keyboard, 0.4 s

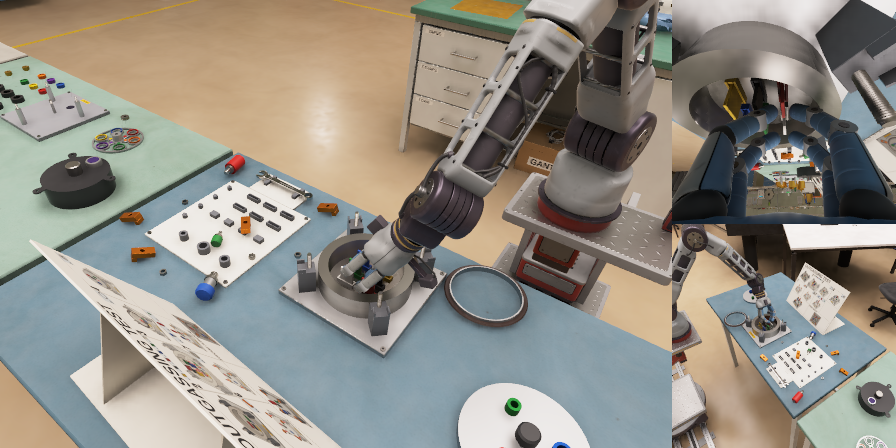R 58 603 583, -42 86 30, -61 -1 -79, 11, tips 18 -14 146, 18 14 146, -18 13 146, -18 -13 146. Base. Camera 665, 2 64 77, 100 -2 0

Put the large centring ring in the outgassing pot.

> r12
